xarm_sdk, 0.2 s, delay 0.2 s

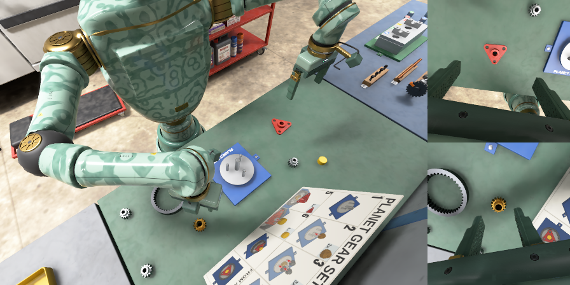R 549 -144 147, 0 0 -100, 75 66 0, 46. L 448 303 240, 0 1 -100, 0 -100 -1, 110. Base. Camera 716 -183 690, -48 27 -84, 55 84 -4
right.set_servo_cartesian([548.6, -143.9, 146.5, 179.9, -0.3, 131.0])
right.set_gripper_position(357)
left.set_servo_cartesian([448.0, 302.7, 240.0, -179.7, 0.1, 0.1])
left.set_gripper_position(850)
base.move(0.0, 0.0, 0.0)

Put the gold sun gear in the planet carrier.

right.set_servo_cartesian([548.3, -143.6, 146.7, 179.9, -0.2, 131.0])
left.set_servo_cartesian([447.7, 303.1, 240.0, -179.7, 0.0, 0.1])
base.move(14.3, -16.7, -0.4)
